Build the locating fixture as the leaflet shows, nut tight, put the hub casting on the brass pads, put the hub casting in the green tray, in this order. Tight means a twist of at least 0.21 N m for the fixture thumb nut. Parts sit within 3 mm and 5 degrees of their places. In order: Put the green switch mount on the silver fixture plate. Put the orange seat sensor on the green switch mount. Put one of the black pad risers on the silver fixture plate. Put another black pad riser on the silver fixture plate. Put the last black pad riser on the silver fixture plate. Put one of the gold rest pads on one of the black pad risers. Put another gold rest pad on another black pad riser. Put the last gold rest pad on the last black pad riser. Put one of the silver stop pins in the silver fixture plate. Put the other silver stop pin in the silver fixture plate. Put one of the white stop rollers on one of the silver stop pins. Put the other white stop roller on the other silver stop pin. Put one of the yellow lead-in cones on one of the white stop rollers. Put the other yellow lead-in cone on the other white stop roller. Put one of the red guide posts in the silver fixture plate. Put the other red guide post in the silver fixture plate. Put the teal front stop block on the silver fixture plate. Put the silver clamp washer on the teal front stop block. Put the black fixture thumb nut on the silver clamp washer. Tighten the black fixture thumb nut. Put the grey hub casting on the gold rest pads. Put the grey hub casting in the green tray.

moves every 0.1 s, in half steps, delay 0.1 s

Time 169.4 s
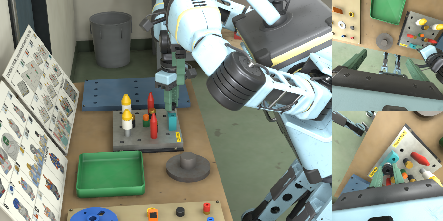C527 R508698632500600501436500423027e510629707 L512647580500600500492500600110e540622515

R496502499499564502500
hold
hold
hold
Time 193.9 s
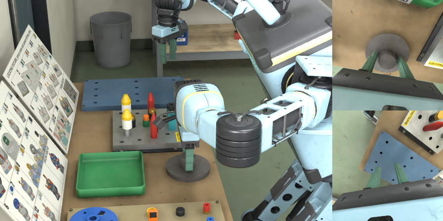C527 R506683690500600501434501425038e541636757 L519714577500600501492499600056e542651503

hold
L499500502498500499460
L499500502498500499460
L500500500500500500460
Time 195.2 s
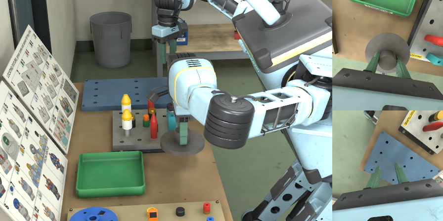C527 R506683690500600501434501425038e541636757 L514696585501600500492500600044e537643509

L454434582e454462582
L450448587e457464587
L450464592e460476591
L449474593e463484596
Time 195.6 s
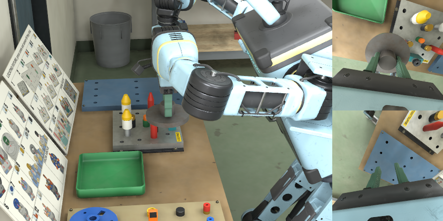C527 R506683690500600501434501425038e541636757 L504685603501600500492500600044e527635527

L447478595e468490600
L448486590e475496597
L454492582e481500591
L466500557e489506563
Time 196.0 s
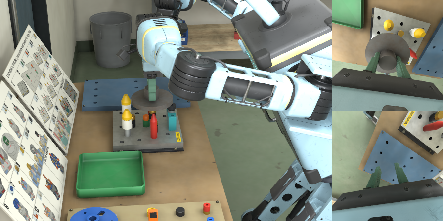C527 R505683690500600501434501425038e541636757 L492683623501600500492500600044e519633548

L481508531e494508534
R501500498 L493504510e498504511
Le501498503
hold
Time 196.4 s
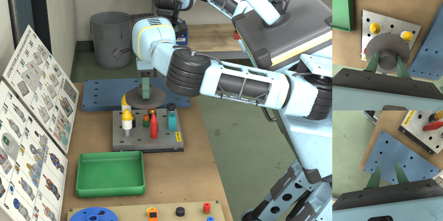C527 R505683690500600501434501425038e541636757 L489686630500600500492500600044e517636558

hold
L500492500
hold
hold
hold
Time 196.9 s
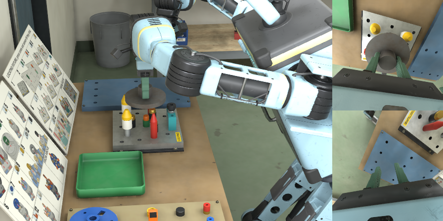C527 R505683690500600501434501425038e541636757 L488686630500600500492500600044e517636558

hold
hold
L503488499
hold
hold
L503490499
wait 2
L502492501
L503496499
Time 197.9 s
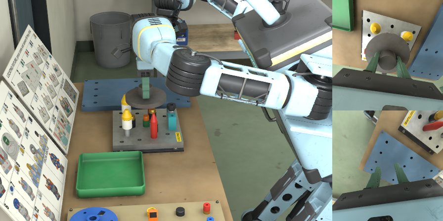C527 R505683690500600501434501425038e541636757 L489685630500600500492500600044e517635558

L503500499501500498500
L501500498
L501500498
L503502499
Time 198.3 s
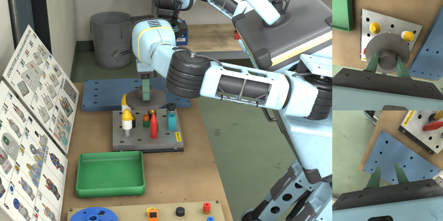C527 R505683690500600501434501425038e541636757 L489687630501600501492499600044e517637557

L502502501e501498498
L502502501e501498498
L502500501
L503500499
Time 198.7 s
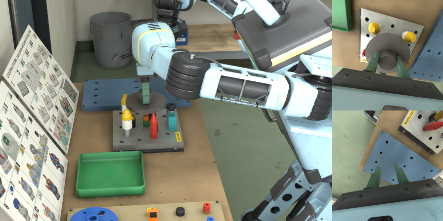C527 R505683690500600501434501425038e541636757 L489690629501600501492499600044e517637557

L501500498
L501502498
L500502500
L502502501
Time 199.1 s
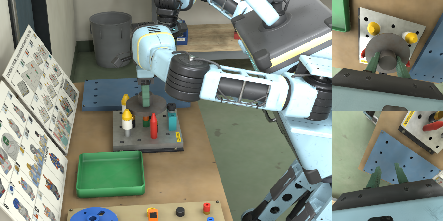C527 R505683690500600501434501425038e541636757 L489692629501600501492499600044e517639557

L502500501
L503500499
L503500499
L500502500
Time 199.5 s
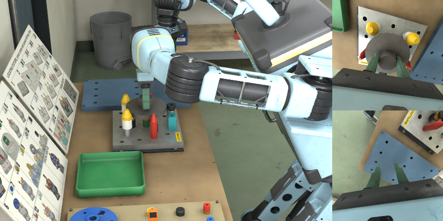C527 R505683690500600501434501425038e541636757 L489695629501600501492499600044e516640557

L500502500
L502500501
L503500499
L503500499
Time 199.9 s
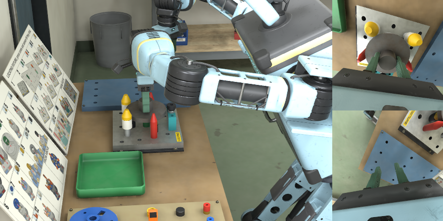C527 R505683690500600501434501425038e541636757 L489697629501600501492499600044e516641557

L503502499
L500500500
L500500500
hold
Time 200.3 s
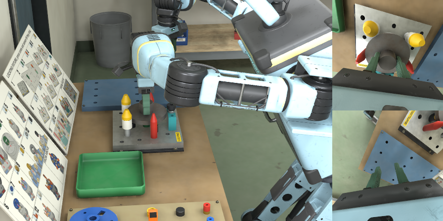C527 R505683690500600501434501425038e541636757 L489699629501600501492499600044e516642557

hold
L500490500500500500500
hold
hold
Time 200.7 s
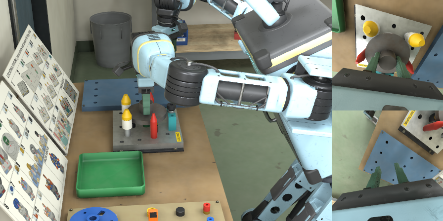C527 R505683690500600501434501425038e541636757 L489699630501600500492500600044e516642557

hold
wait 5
L502500501500500500515
hold
hold
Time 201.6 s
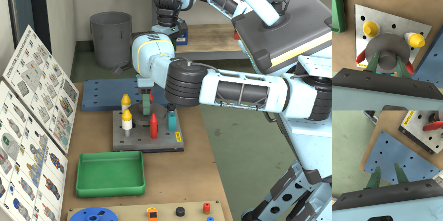C527 R505683690500600501434501425038e541636757 L489699630500600500492500600044e516642557

L501502498
L501500498
L501492498
L500482500
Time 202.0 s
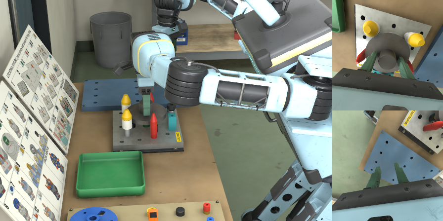C527 R505683690500600501434501425038e541636757 L489699630501600500492500600059e516642557

L500468500
L502460501
L502466501
L500478500
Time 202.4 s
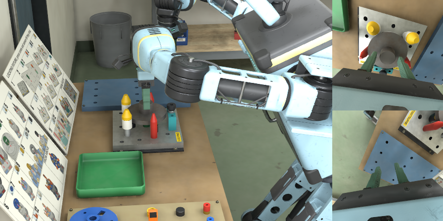C527 R505683690500600501434501425038e541636757 L489693630501600500492500600059e516639557

L500490500
L500496500
hold
hold
hold
